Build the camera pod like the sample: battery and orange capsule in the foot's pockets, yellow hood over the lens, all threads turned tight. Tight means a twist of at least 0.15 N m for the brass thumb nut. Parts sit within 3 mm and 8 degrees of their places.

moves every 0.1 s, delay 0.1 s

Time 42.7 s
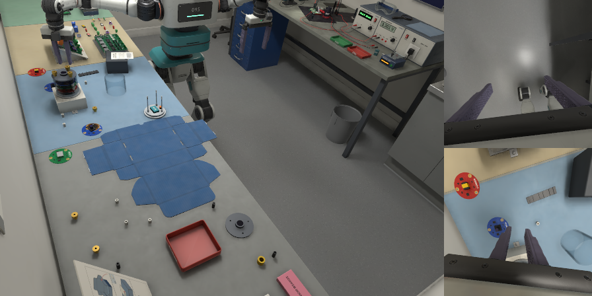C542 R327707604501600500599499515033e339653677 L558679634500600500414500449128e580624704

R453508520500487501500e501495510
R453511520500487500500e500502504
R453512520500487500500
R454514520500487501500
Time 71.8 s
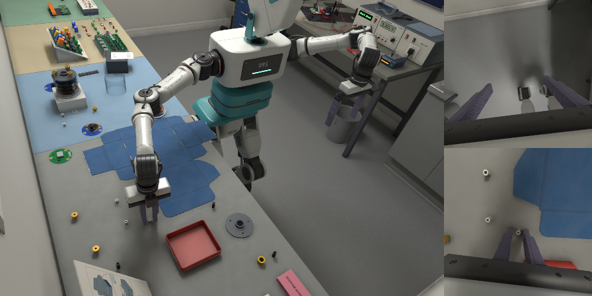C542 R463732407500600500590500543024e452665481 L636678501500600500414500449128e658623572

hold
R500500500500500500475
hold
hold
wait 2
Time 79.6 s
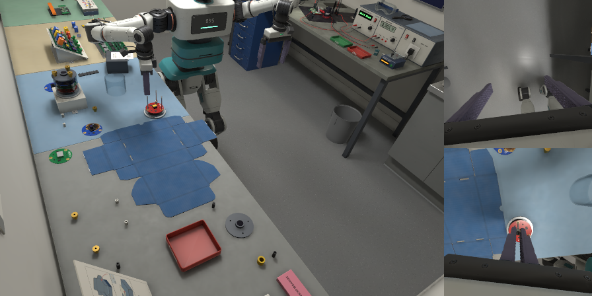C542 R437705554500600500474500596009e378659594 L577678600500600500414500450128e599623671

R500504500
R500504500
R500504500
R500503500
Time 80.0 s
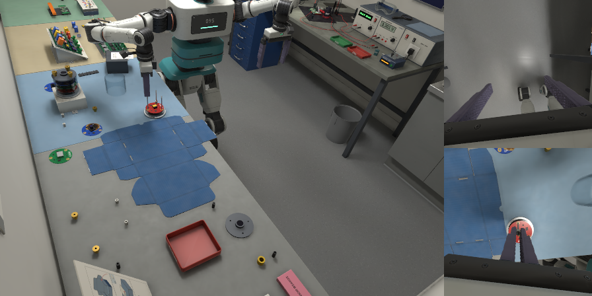C542 R438707554500600500474500596009e377659595 L577678600500600500414500450128e599623671

R500502500
hold
hold
hold
R499506500
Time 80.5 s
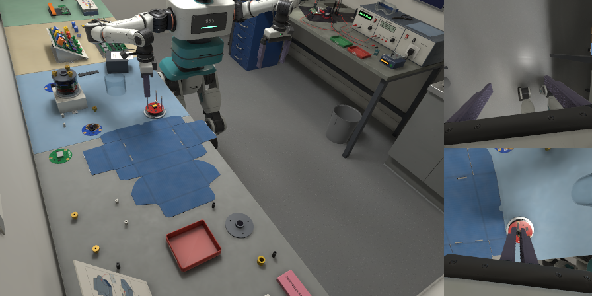C542 R438707554500600500474500597009e377659595 L577678600500600500414500450128e599623671

R499514500
R500524500
R500532500
R500531500
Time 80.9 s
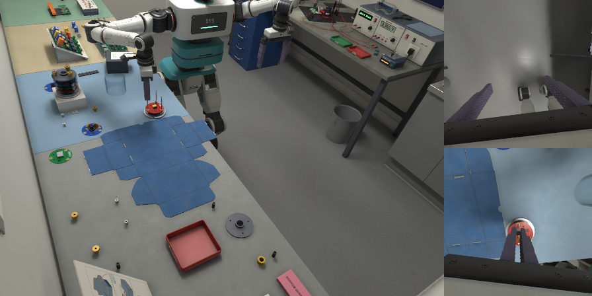C542 R438715554500600500474500597009e376660596 L577678600500600500414500450128e599623671

R500524500
R500516500
R500510500500500500510
R500505500500500500507
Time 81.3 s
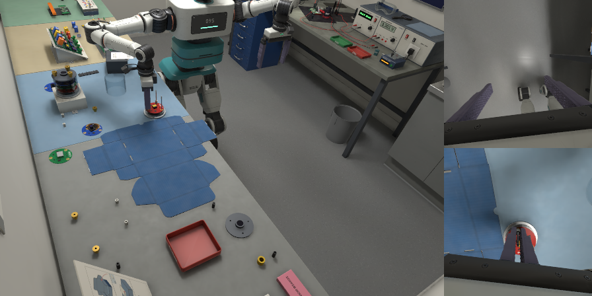C542 R437725554500600500474500597009e376661597 L577678600500600500414500450128e599623671

hold
hold
hold
hold
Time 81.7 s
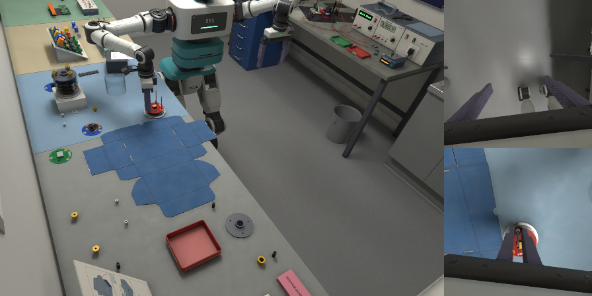C542 R437725554500600500474500597016e376661597 L577678600500600500414500450128e599623671

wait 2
R500495500
R500488500
R500477500
R500467500
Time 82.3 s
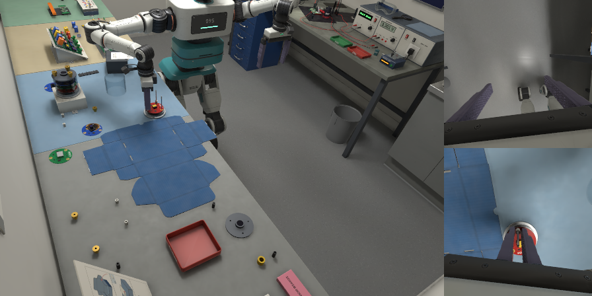C542 R437722554500600500474500597016e376660597 L577678600500600500414500450128e599623671

R500464500
R500465500
R500475500
R500487500
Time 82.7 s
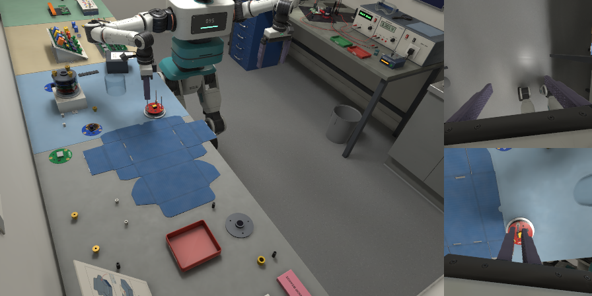C542 R437706554501600500474500597016e378659595 L577678600500600500414500450128e599623671

R500496500
hold
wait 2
B501500500
B505500500
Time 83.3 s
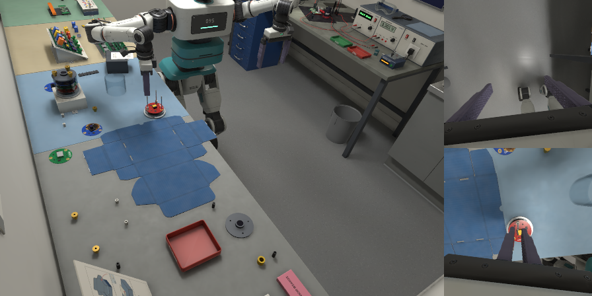C542 R437705554500600500474500597016e378659594 L577678600500600500414500450128e599623671

B514500500
B524500500
B533500500
B542500500
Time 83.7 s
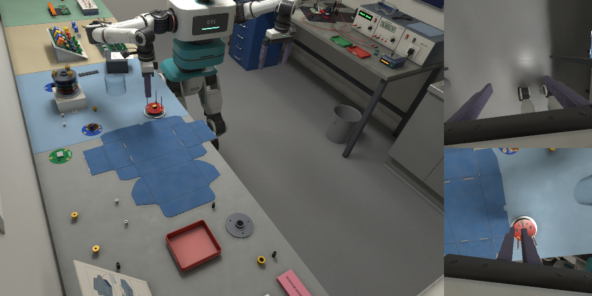C542 R441704547500600500474500597016e383659586 L581678594500600500414500450128e604623663

B549500501
B555500501
B560500500
B564500500
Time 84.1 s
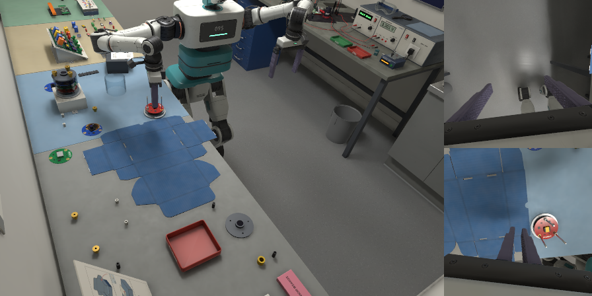C542 R453705528500600500474500596016e395659565 L593678574500600500414500449128e616623642

B567500501
B567500501
B566500500
B564500500
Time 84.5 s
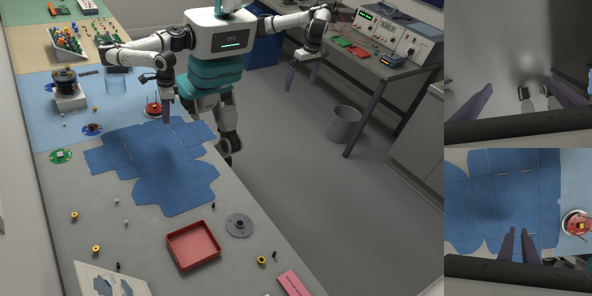C542 R468705502500600500473500596016e410659539 L608679549500600500414500449128e631623617

B561500500
B556500501
B550500501
B543500500
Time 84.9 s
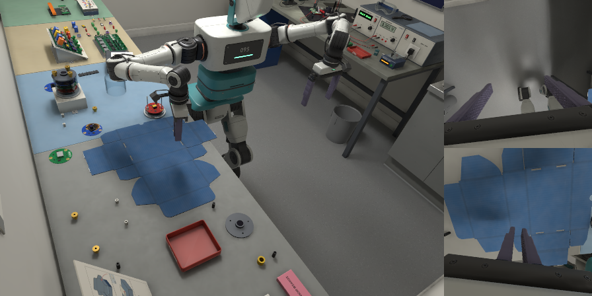C542 R481705479500600500473500596016e423659517 L621679526500600500414500449128e644623595

B535500500
B526500500
B516500500
B507500500
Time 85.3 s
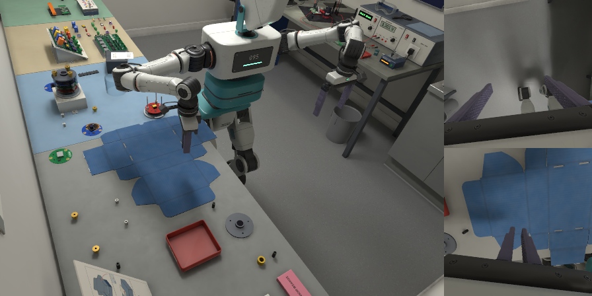C542 R489705467500600500473500596016e429659507 L628679514500600500414500449128e650623584

hold
hold
hold
hold
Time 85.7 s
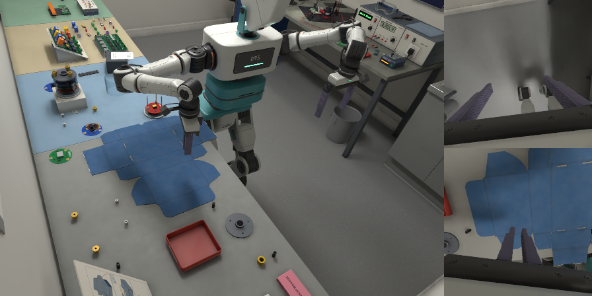C542 R489705466500600500473500596016e429659507 L629678513500600500414500449128e650623584

R497496498500503500508
R493492496500506500500
R485491490500510500500
R476493484500514500500
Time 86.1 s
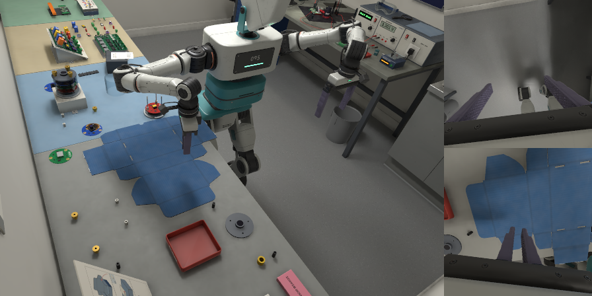C542 R487702465500600500480500598024e429659507 L629678513500600500414500449128e650623584

R471496480500517500500
R470499479500517500500
R469501479500517501500
R469503479500518501500
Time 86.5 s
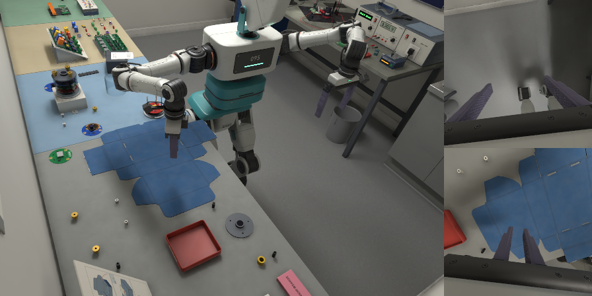C542 R475701455501600501505499600024e427658509 L629678513500600500414500449128e651623584

R469504479499518500500
R469505480499517500500
R470506480499518501500
R470508479499518501500
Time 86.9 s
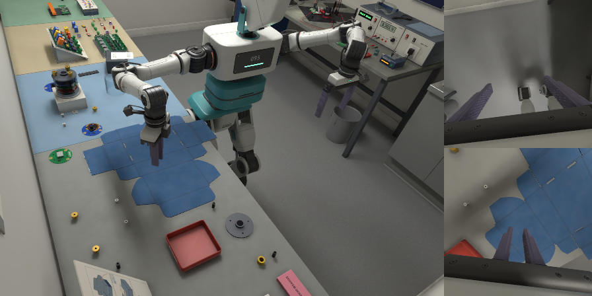C542 R461703446501600501532499595024e427659509 L629678513500600500414500449128e651623584

R470509479500517501500
R470510480500517500500
R471511480499518500500
R472513480499518501500
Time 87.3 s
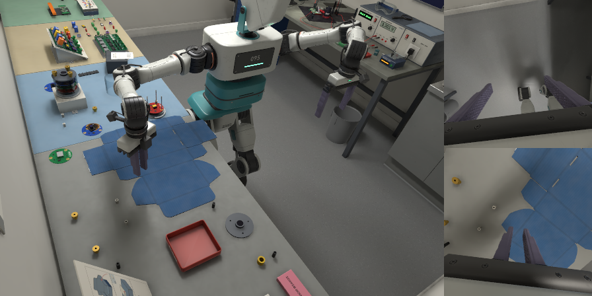C542 R448707436501600501556499583024e430660506 L629678513500600500414500449128e651623584

R472516481499517501500
R474519482499517501500
R476523484500515501500
R480526486500512501500
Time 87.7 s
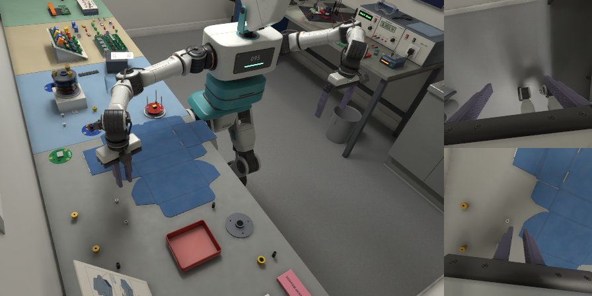C542 R437715428501600500576499565024e435661501 L629678513500600500414500449128e651623584

R488523490499507501500
R494518495
R498509499
R500503500
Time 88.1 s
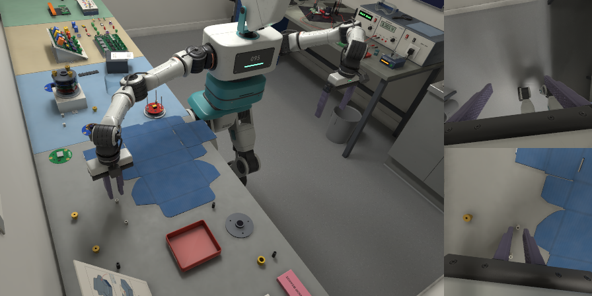C542 R432724424500600500582500558024e437663499 L629678513500600500414500449128e651623584

hold
hold
R500501500500502499500
R500504500500505499500
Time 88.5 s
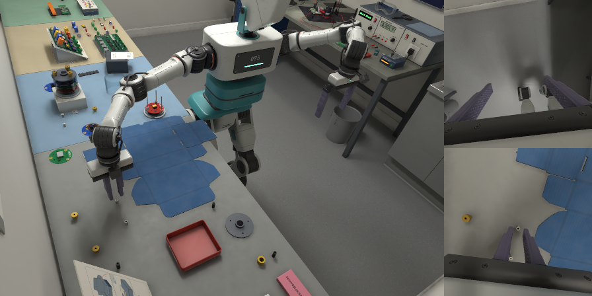C542 R432724424500600500582500557024e437663499 L629678513500600500414500449128e651623584

R500508499500508500500
R500511500500510501500
R500511500500509500500
R500511500500507500500
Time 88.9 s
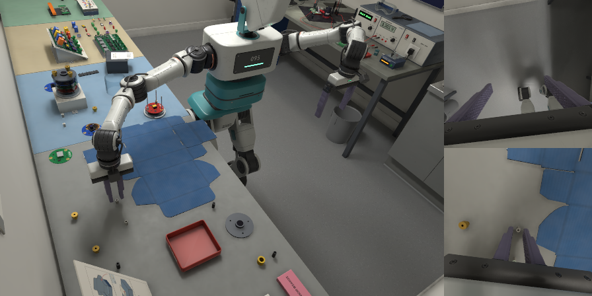C542 R432728424500600500589500546024e437664499 L629678513500600500414500449128e650623584

R500511500
R501510500
R500506500
hold
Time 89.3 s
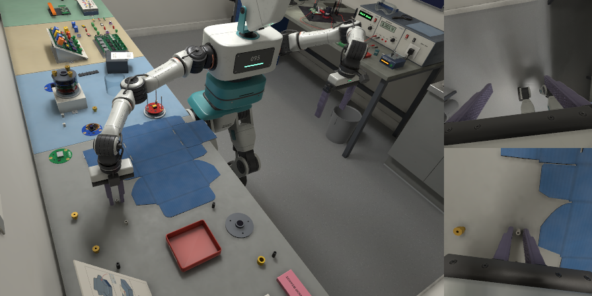C542 R432733424500600500590500543024e437666499 L629678513500600500414500449128e651623584

hold
R500500500500500500476
hold
hold
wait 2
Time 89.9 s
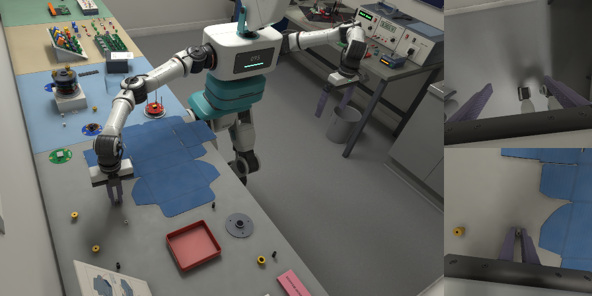C542 R432733424500600500590500543009e437666499 L629678513500600500414500449128e651623584

hold
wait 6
R500492500
R501483501500501500500
R502475502500507500500
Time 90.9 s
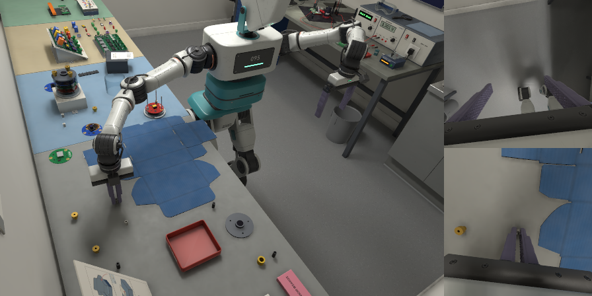C542 R432729424500600500591500543009e436665500 L629678513500600500414500449128e650623584

R504471502500512500500
R508470505500516500500
R514472508500517500500
R518475510500518500500
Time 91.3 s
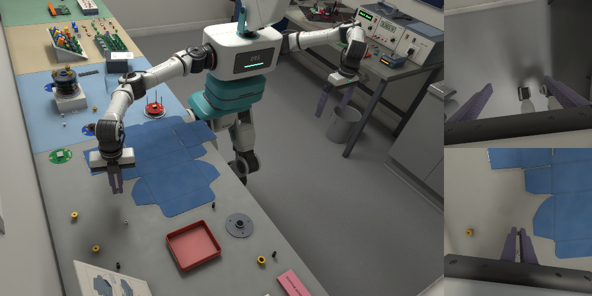C542 R436716427500600499598500521009e434662501 L629678513500600500414500449128e650623584

R521478512501518499500
R523481513501518499500
R524483514500518500500
R526486515500518500500
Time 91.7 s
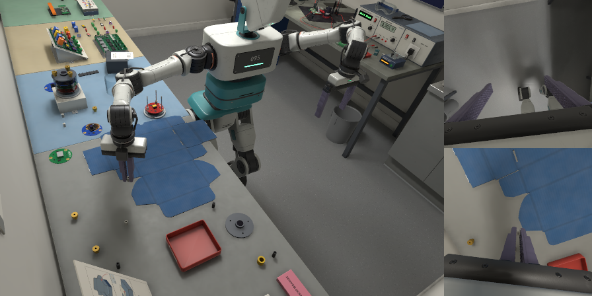C542 R445707433499600499600500494009e431660504 L629678513500600500414500449128e650623584

R527488515501519499500
R527489515501519499500e497496502
R527490516501518499500e497496502
R528492516500518499500e498498502
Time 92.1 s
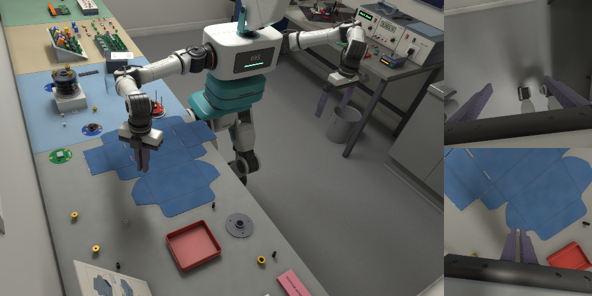C542 R457702440500600499594500466009e430659506 L629678513500600500414500449128e651622584

R528493516500519500500e500500500
R528493516501519500500e501500499
R529494516501518499500e502500498
R529495515500518499500e503500497
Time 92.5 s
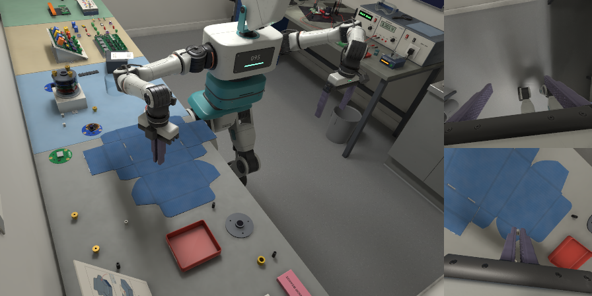C542 R469699448500600499581500441009e430659506 L629678513500600500414500449128e651623584

R528496516500518500500e503500495
R528496516501518500500e504500494
R529497516501518499500e505500493
R529499516500519499500e506500493
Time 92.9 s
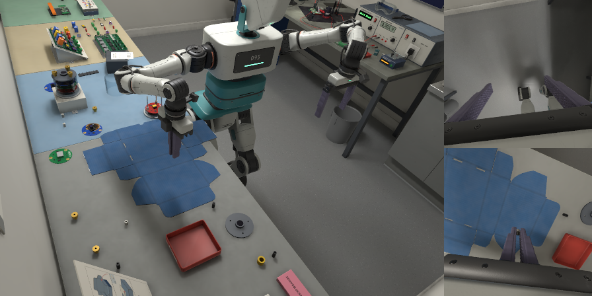C542 R482697455500600499562500422009e432659504 L629678513500600500414500449128e651622584

R529500516500519500500e507500493 Le499500500
R529500516501518500500
R529501516501518499500
R530504517500515499500
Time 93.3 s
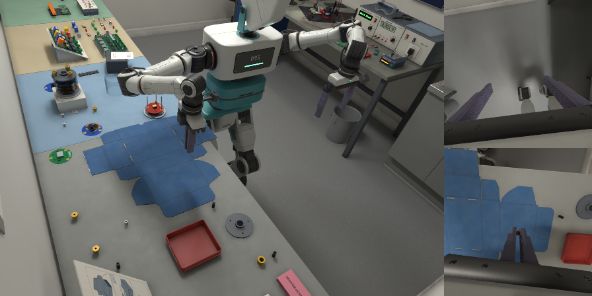C542 R494698463499600500538500407009e436659500 L629678513500600500414500449128e650622584

R530506517500512500500
R524509514501507500500
R515510509
R506506504
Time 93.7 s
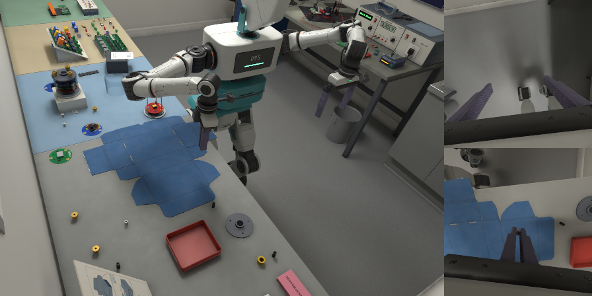C542 R504701469499600500527500404009e440660497 L629678513500600500414500449128e650622584

hold
hold
B499500500
B494500500
R500500500 B486500500
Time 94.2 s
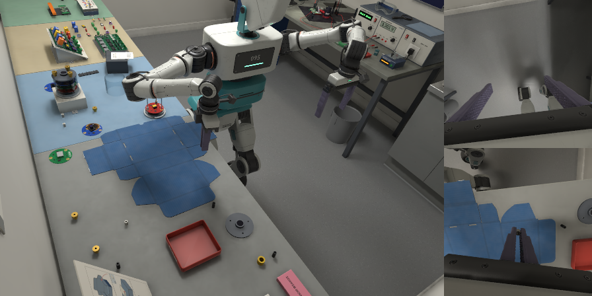C542 R504702470499600500527500404009e439660497 L629679513500600500414500449128e650622585

B476500500
B467500500
B459500500
B451500499
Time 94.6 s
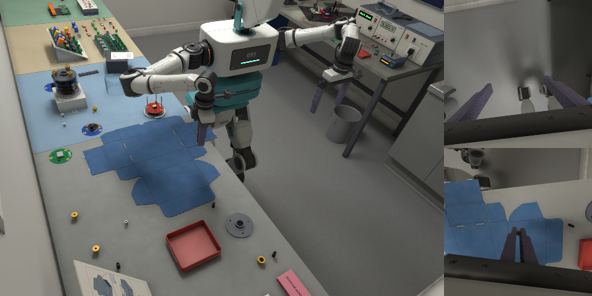C542 R498702480499600500527500404009e432660509 L623679524500600500414500449128e643622597

B444500499
B439500500
B436500500
B434500499
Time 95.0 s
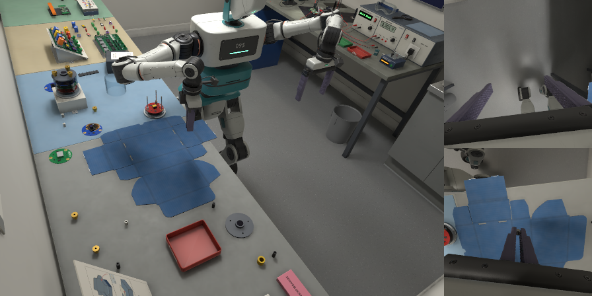C542 R485702502500600500527500404009e419660532 L610678545500600500414500449128e630622619

B433500499
B433500500
B435500500
B439500499
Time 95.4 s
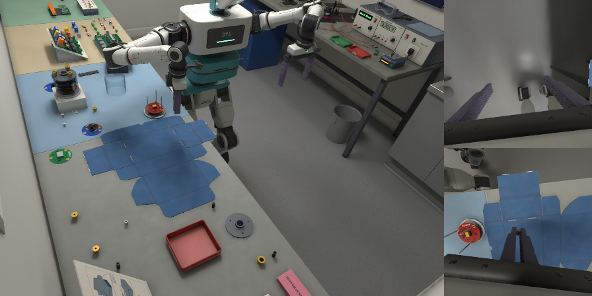C542 R470702528500600500527500404009e404660558 L594678571500600500414500449128e615622645

B444500499
B450500500
B457500500
B466500500
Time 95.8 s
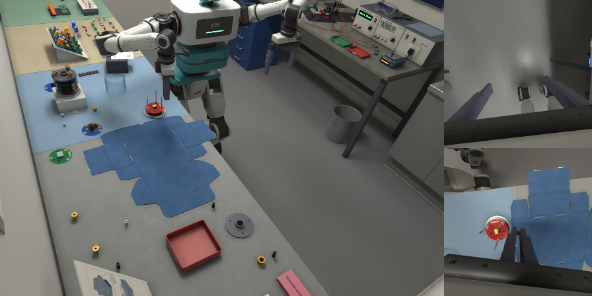C542 R458701548500600500527500404009e392660578 L582678592500600500414500450128e603622664

B475500500
B484500500
B493500500
hold
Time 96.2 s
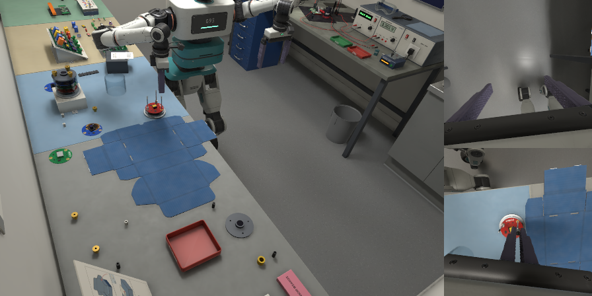C542 R453701557500600500527500404009e388660585 L577678600500600500414500450128e599622671

hold
B500500500
hold
hold
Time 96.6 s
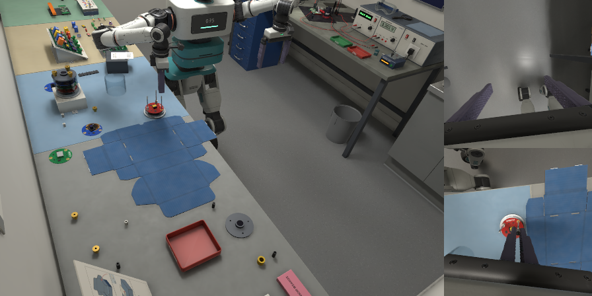C542 R453702557499600500527500404009e388660584 L577678600500600500414500450128e599622671

hold
R500506499
R500512499
R500511499
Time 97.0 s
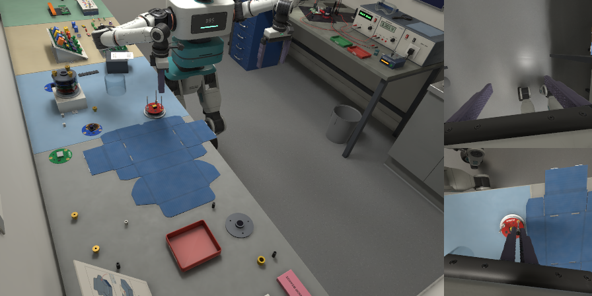C542 R453703557499600500527500404009e388661585 L577678600500600500414500450128e599622671

R500508500
R500507500
R500505500
R500503500
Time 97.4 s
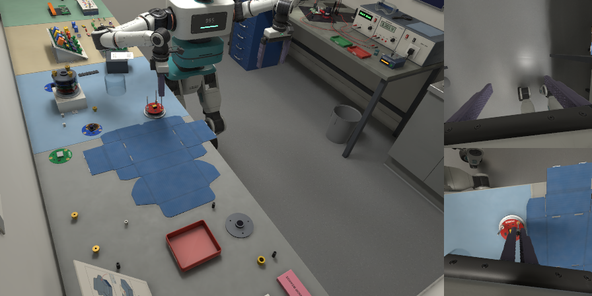C542 R453707557499600500527500404009e387662585 L577678600500600500414500450128e599622671

hold
hold
hold
R500505500
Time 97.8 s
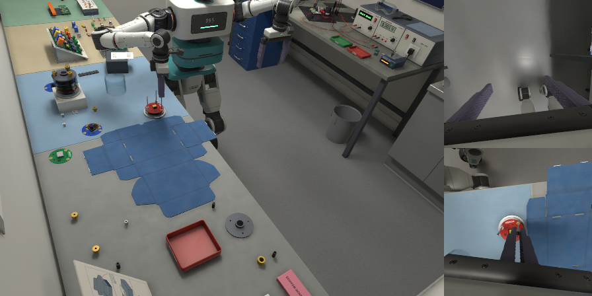C542 R453708557499600500527500404009e387662585 L577678600500600500414500450128e599622671

R500513500
R500524500
R500532500
R500531500
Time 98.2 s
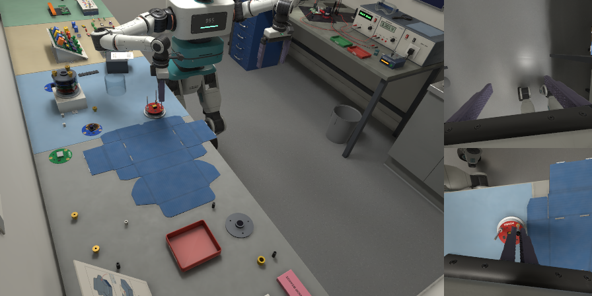C542 R453717557499600500527501404009e386664587 L577678600500600500414500450128e599622671

R500525500
R500516500
R500509500500500499510
R500504500500500500507
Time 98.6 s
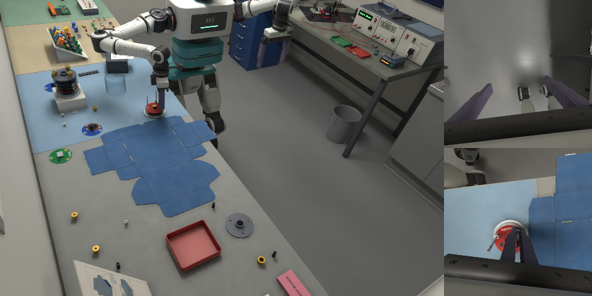C542 R453725557500600500527500404009e385665588 L577678600500600500414500450128e599622671

R500502499
hold
R500500500
hold
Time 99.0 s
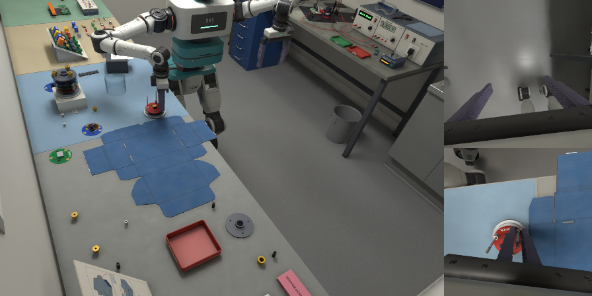C542 R453726557499600500527500404016e385665587 L577678600500600500414500450128e599622671

hold
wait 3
R500495500
R500488500
R500477500
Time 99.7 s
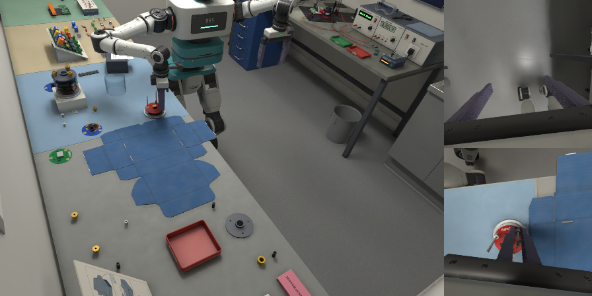C542 R453723556500600500527500404016e385665587 L577678600500600500414500450128e599622671

R500468500
R500463500
R500465501500500500500
R500476501
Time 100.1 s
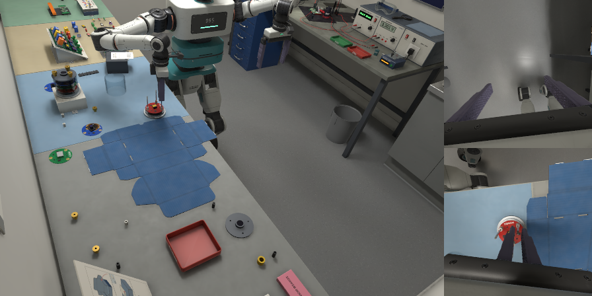C542 R453708557500600500527500404016e387662586 L577678600500600500414500450128e599622671

R500487500
hold
R500499500
hold
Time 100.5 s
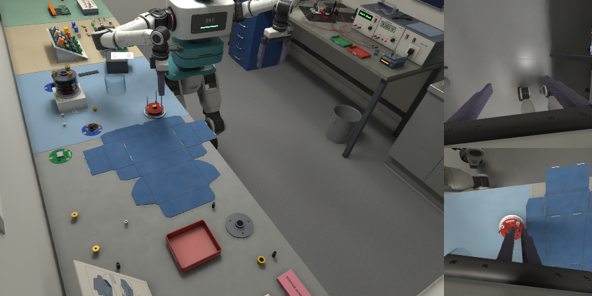C542 R453705557500600500527500404016e388662585 L577678600500600500414500450128e599622671

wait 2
B505500500
B515500500
B527500500
B537500500
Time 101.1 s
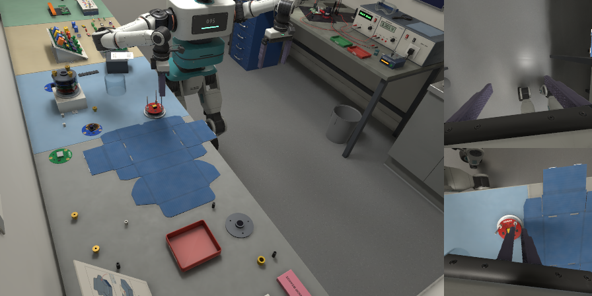C542 R456704552500600500527500404016e391662580 L580678595500600500414500450128e602622666

B546500500
B553500501
B559500501
B563500500
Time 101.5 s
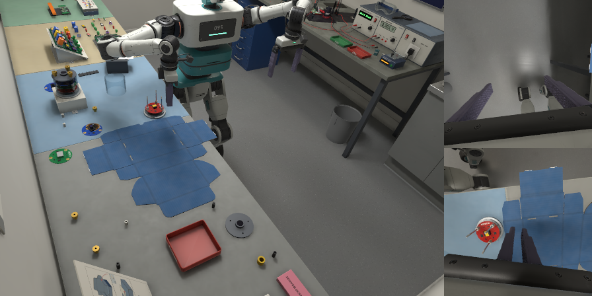C542 R468704532500600500527500404016e402662560 L592678576500600500414500449128e614622646

B565500500
B565500500
B564500500
B561500500
